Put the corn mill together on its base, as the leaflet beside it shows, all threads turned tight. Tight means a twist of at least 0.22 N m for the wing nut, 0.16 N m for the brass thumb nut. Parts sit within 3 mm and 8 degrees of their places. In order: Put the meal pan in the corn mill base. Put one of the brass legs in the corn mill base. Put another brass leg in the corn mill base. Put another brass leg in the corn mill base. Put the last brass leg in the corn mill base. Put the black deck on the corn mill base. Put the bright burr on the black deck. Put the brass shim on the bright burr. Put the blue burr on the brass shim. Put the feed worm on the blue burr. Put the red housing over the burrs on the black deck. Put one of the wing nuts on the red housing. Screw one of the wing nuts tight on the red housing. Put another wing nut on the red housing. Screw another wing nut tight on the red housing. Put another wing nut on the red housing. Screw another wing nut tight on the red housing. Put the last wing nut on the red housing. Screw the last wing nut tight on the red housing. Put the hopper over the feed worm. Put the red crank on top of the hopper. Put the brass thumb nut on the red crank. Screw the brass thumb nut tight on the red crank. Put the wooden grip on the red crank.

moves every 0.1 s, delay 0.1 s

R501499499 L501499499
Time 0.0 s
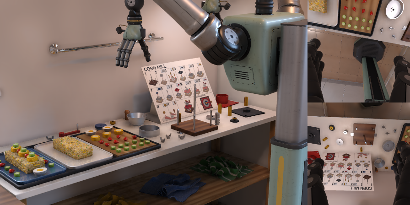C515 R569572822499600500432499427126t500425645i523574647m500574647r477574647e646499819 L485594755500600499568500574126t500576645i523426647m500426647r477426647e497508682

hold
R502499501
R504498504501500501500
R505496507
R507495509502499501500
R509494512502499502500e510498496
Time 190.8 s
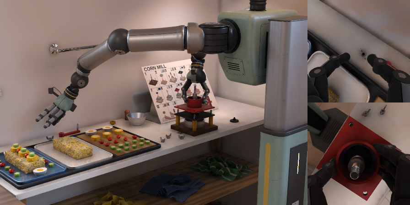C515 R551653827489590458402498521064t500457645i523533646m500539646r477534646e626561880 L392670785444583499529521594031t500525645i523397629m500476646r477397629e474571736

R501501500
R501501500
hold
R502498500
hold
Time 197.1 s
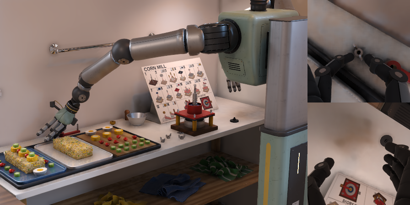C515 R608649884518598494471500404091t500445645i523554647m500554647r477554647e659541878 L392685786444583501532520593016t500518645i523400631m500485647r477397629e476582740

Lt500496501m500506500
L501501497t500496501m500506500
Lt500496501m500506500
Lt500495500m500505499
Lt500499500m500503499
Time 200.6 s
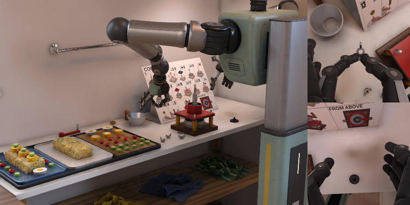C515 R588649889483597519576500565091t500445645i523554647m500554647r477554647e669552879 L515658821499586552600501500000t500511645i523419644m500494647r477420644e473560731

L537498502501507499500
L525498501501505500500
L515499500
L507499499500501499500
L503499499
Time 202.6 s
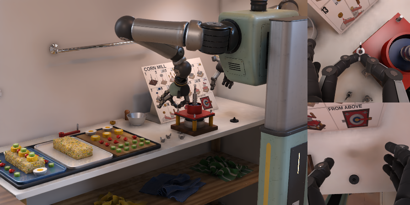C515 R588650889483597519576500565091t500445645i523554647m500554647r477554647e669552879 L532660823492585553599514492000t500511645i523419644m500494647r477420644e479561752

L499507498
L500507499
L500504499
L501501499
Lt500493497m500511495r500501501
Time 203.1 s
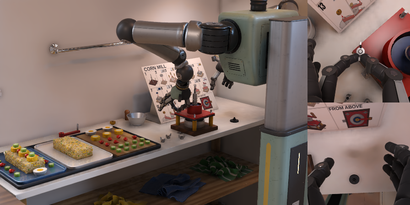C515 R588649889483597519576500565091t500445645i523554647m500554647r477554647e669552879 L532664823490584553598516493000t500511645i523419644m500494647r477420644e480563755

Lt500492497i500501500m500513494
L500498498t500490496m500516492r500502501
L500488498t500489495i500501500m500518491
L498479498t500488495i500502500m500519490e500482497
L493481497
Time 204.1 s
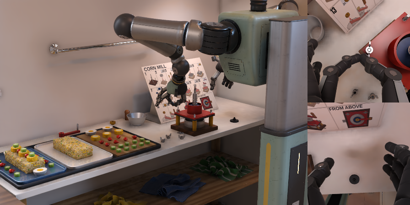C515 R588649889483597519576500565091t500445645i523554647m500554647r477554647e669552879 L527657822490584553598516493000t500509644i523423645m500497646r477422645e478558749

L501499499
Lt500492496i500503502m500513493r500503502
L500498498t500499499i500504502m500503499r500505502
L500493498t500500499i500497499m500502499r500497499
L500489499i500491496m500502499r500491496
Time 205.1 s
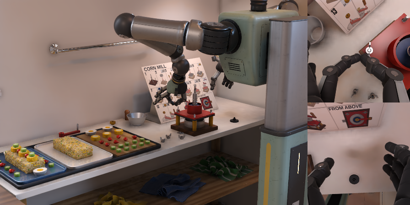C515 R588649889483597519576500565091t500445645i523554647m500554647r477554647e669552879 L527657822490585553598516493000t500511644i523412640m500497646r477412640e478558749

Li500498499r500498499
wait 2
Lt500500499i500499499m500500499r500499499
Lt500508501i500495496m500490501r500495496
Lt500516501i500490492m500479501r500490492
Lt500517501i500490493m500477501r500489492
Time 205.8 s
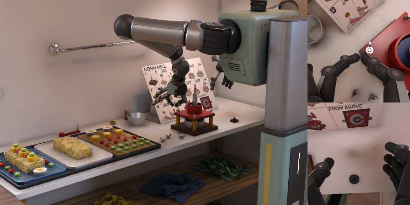C515 R588649889483597519576500565091t500445645i523554647m500554647r477554647e669552879 L527658822490584553598516493005t500515644i523407636m500492646r477407636e478559749

Lm500484500
Li500496497
Li500499499
Lt500501500m500499500
L501501501495500499500m500501500
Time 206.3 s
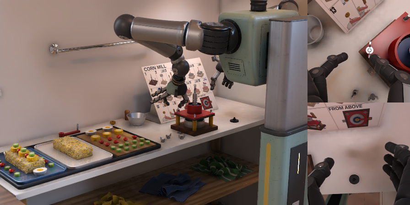C515 R588649889483597519576500565091t500445645i523554647m500554647r477554647e669552879 L527658822490584553598516493039t500529645i523398629m500472647r477397629e478559749

L503505504485499497500t500499500m500501500
L504508507478498496500
L504508508475497495500
L503507504475498495500
L501507496476499495500
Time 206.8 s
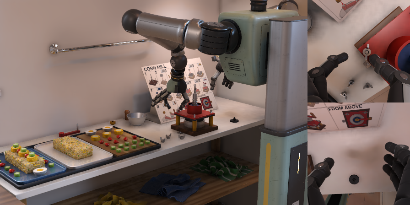C515 R588650889483597519576500565091t500445645i523554647m500554647r477554647e669552879 L529662825495598521599506492038t500529645i523398629m500473647r477397629e485555763

L498504490481499496500
L492499486
L485497487
L480498494e494494490
L482500504e499497498
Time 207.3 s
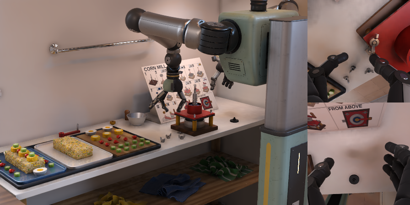C515 R588649889483597519576500565091t500445645i523554647m500554647r477554647e669552879 L524663820500600500600500493038t500529645i523398629m500473647r477397629e488554768

L488502513
L494503517500492500500
L498502516500477500500
L505500511500467500500
L515500506500464500500
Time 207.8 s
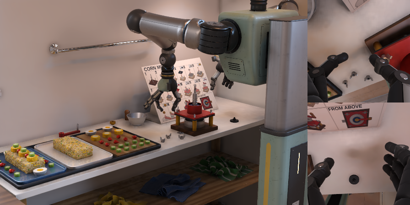C515 R588650889483597519576500565091t500445645i523554647m500554647r477554647e669552879 L520664827500600500599500516038t500529645i523398629m500473647r477397629e489555769

L522500499500463500500
L527499489501463500500t500501500
L525500479501464500500
L519500471500464499500t500502500
L507500471500470499500t500501500
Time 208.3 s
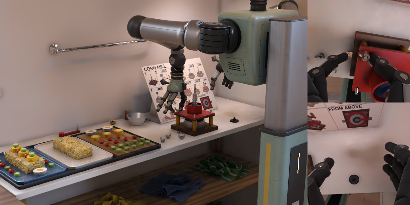C515 R588650889483597519576500565091t500445645i523554647m500554647r477554647e669552879 L532664823500600500566500575039t500529645i523398629m500473647r477397629e490562771

L494500474500477500500
L484499486500487500500t500498500
L478499499t500497499
L480499510t500496499
L488499518e505496508
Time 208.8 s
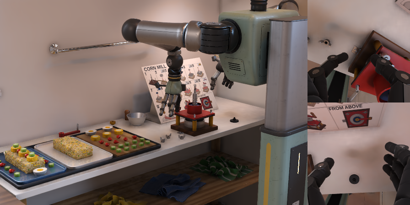C515 R588649889483597519576500565091t500445645i523554647m500554647r477554647e669552879 L526664816500600500541500591039t500530645i523398629m500473647r477397629e485564763

L499499522500500500500t500498500
L511499520e515497521
L519499511t500502501e515491520
L523499500t500504501e512492515
L521500488t500504501e505496506
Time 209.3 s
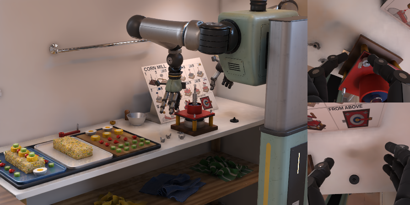C515 R588649889483597519576500565091t500445645i523554647m500554647r477554647e669552879 L530664825500600500540500591036t500527645i523398629m500473647r477397629e490560772

L514500478t500503501e497501496
L502500475
L490500478
L481500486
L476500497t500497499
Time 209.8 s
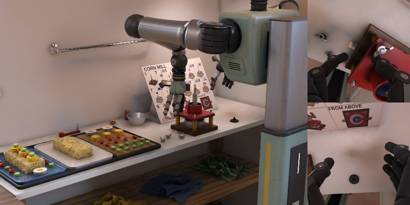C515 R588649889483597519576500565091t500445645i523554647m500554647r477554647e669552879 L531664816500600500541500591041t500532646i523398629m500473647r477397629e487560767

L479499509t500496499
L487499518
L498499521t500498499
L510499520
L518499512t500502500
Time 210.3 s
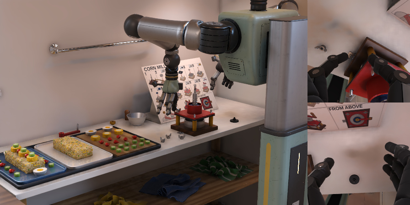C515 R588650889483597519576500565091t500445645i523554647m500554647r477554647e669552879 L525664822500600500541500591035t500525644i523398629m500473647r477397629e487560767

L523500501
L521500489t500504501
L515500479t500503501
L503499476
L491499477
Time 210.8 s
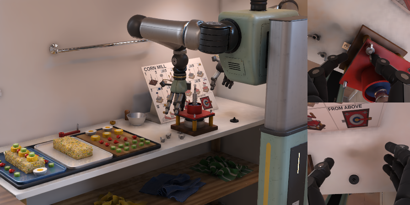C515 R588650889483597519576500565091t500445645i523554647m500554647r477554647e669552879 L534664820500600500541500591040t500531645i523398629m500473647r477397629e490561771

L482500485
L478500496t500497500
L479499507t500496500e498496496
L485499516e504495506
L496499521t500498499e509498514
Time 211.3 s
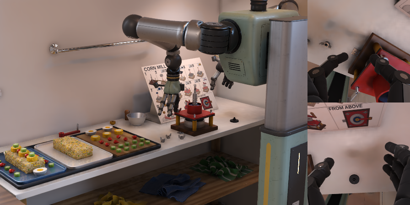C515 R588650889483597519576500565091t500445645i523554647m500554647r477554647e669552879 L525664817500600500541500591038t500528645i523398629m500473647r477397629e485560764

L508499521e512502518
L517500513
L522499503t500503501
L522499491t500504501
L517500480t500504501
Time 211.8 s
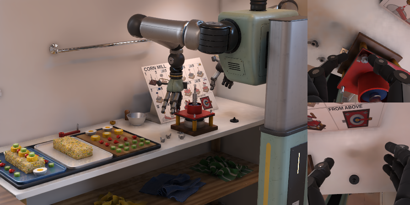C515 R588650889483597519576500565091t500445645i523554647m500554647r477554647e669552879 L531664825500600500541500591036t500526644i523398629m500473647r477397629e490560771

L505500475
L493500476
L483500484
L477499494
L479499506t500497499
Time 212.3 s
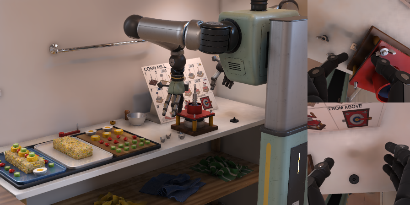C515 R588649889483597519576500565091t500445645i523554647m500554647r477554647e669552879 L530664815500600500541500591041t500531645i523398629m500473647r477397629e486561766

L485499516t500497499
L495500521500499499500t500498500
L507500520500498497500
L517500512499490495500
L525499500499476494500t500503501
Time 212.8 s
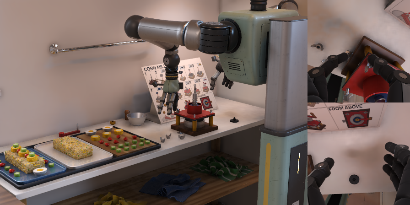C515 R588650889483597519576500565091t500445645i523554647m500554647r477554647e669552879 L526665824503600500538499592034t500525644i523398629m500473647r477397629e487561767

L522499496498475493500t500504501
L508500497498487491500t500504501
L499500499500497493500
L498499499
hold
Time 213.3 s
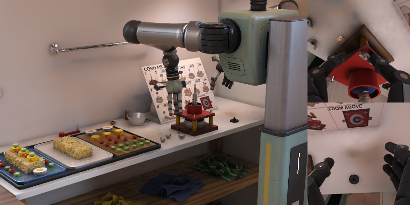C515 R588649889483597519576500565091t500445645i523554647m500554647r477554647e669552879 L532665824515599500512498599039t500530645i523398629m500473647r477397629e486566766

Lt500499500
hold
L500500499t500495499m500503500
L500500500t500492499m500507500
L500499501t500490500m500510500
L500499501500501500500t500499500m500505500
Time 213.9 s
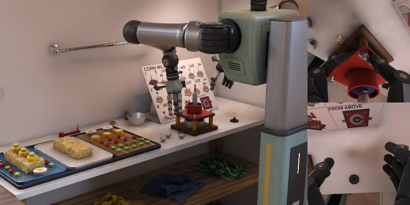C515 R588650889483597519576500565091t500445645i523554647m500554647r477554647e669552879 L532665824515599500512498599033t500527645i523398629m500476647r477397629e486566765

L500499501t500498499i500501501m500503499r500502501
L501500501500501500500t500494497i500506505m500507496r500505504
L501499501500502500500t500485495m500518493r500506505
L500499501501503499500t500486496i500506505r500506505
L500499501501505499500i500506505r500506505
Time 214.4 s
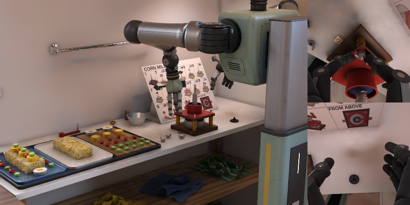C515 R588650889483597519576500565091t500445645i523554647m500554647r477554647e669552879 L532665826515599499515499599014t500520643i523402633m500488643r477401632e487566767

L500499501501506500500t500490497i500507505m500509497r500507505
L501500501502509501500i500507505m500510496r500507504e503495505
L501500500503514500500i500506504m500511496r500507504
L500500500503517500500i500506504m500512495r500507504
L501500500503519500500r500507504
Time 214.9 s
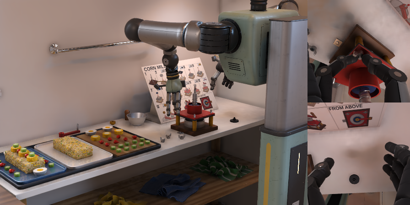C515 R588649889483597519576500565091t500445645i523554647m500554647r477554647e669552879 L532664827515599500530496595006t500515643i523411640m500491643r477412640e487564768

L501500500503519500500r500507504
L501500500503518500500m500512496r500507503
L501500500504518500500
L501500500504519499500
L501501500503516499500
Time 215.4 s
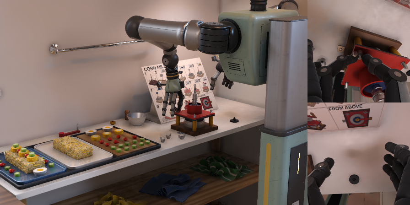C515 R588649889483597519576500565091t500445645i523554647m500554647r477554647e669552879 L532664827515599499560492580007t500515643i523415642m500491643r477422645e488562769

L501501500502512500500
L501501500502508500500
L501501499502507500500
L501501499501507499500
L502501500501507499500
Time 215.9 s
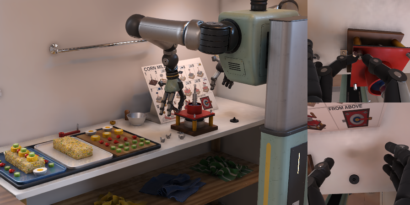C515 R588649889483597519576500565091t500445645i523554647m500554647r477554647e669552879 L532664827515599499574489566007t500516643i523415642m500491643r477423645e488560769

L502501500502507500500
L502501499502507500500
L502501499502507499500
L500499499500500500500
hold
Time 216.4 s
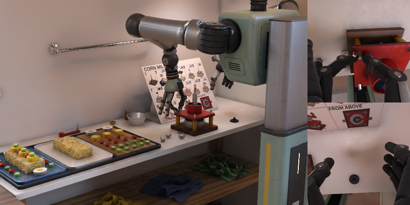C515 R588649889483597519576500565091t500445645i523554647m500554647r477554647e669552879 L532664827515599499581488557008t500516644i523415642m500490643r477423645e488560769

hold
hold
hold
R499497500 L501500499500499500500t500491497
R492489508 L500499499499490499500t500496499m500506498
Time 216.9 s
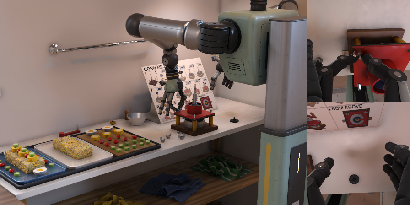C515 R588649889483597519576500565091t500445645i523554647m500554647r477554647e669552879 L531664827515599499580489560007t500516644i523415642m500491644r477423645e489560769

R485480517 L499496498499482498500t500501500m500500501
R480474521 L497489496499486499500m500499500
R479471523 L491482492t500503500
R482476519 L479486483499501503500t500504500i500496497m500495500r500494497
R488483512 L470494474498503506500t500505501i500491494m500492502r500485492
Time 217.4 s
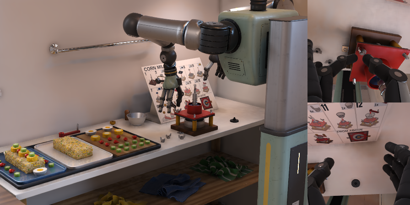C515 R579638899483597519576500565091t500445645i523554647m500554647r477554647e663548880 L528659825515599500567490573009t500517644i523415642m500490644r477423645e486559765

R494490506 L472502465497504508500i500487490m500492502r500485492
R498496501 L478507460497505509500i500489492m500494502r500483489
L486510456497505510500i500491493m500496501r500488491
L493511454496505510500i500494495
L496512453496505509500r500496496e497499493
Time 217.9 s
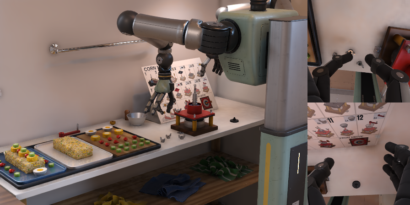C515 R577634902483597519576500565091t500445645i523554647m500554647r477554647e660546880 L516662804499600494574505568022t500521644i523400631m500481646r477401632e481556755

L498512456496505508500
L499512458496504507500i500497497r500498499
R500499499 L501511464497503505500r500499500
L501508473498502504500
L501505481r500501500
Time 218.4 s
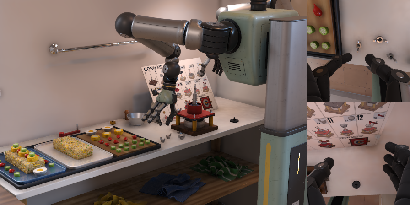C515 R577635902483597519576500565091t500445645i523554647m500554647r477554647e660546880 L515668782486598488577518561023t500521644i523400632m500481646r477397629e479557752

L501502489499501501500
L501501494r500499499
Lr500498498
hold
Lr500496497
hold
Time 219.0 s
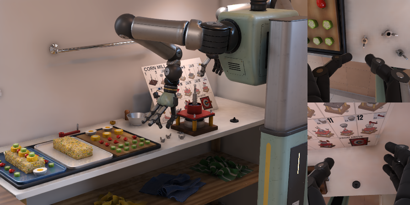C515 R577635902483597519576500565091t500445645i523554647m500554647r477554647e660546880 L516669778484598487577520560023t500521644i523400631m500481646r477401632e479558751

Lr500497497
Lr500499499
L500506499t500498500i500498498m500503500
L501517499501498500500t500496500m500504500
L502525499t500498500m500501500
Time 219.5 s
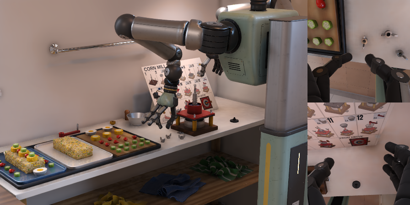C515 R577635902483597519576500565091t500445645i523554647m500554647r477554647e660546880 L515671778484598487577520560022t500521644i523400631m500481646r477397629e479559751

L501527499500499500500t500497499i500498498m500505498r500502501
L501523499500499500500t500500501i500497497m500501500r500501500
L501517498t500499500m500501500
L500511499t500495499i500498498m500507498r500501501
L500505499t500499500i500496497m500499501r500499500
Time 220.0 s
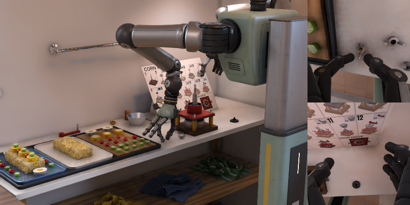C515 R577635902483597519576500565091t500445645i523554647m500554647r477554647e660546880 L516683778484598487576520562016t500518645i523401633m500485646r477399630e480569754

Lt500498500m500502500
Lt500494498i500499499m500507497r500503503
Lt500501501i500498498m500499501r500500499
Lt500502501r500499499
hold
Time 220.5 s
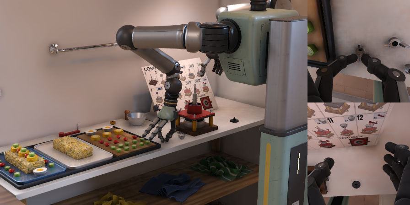C515 R577635902483597519576500565091t500445645i523554647m500554647r477554647e660546880 L516685778484598487576520562005t500513644i523399631m500490644r477400631e480570754

Lt500498501m500501501
L501500499500498500500t500496500m500505500
Lt500495500
L500499499500499500500t500495500m500505500
L500499499t500495500m500505500
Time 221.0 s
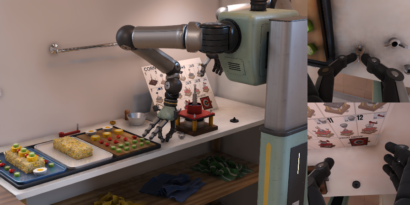C515 R577635902483597519576500565091t500445645i523554647m500554647r477554647e660546880 L516685778484598487575520563005t500513645i523397629m500490647r477397629e480570754

Lt500495500m500505500
Lt500497499m500505498r500501501
Lt500493496i500505504m500512493r500505504
Lt500489494i500506505m500519490r500506505
Lt500488494i500506505m500518490r500506505
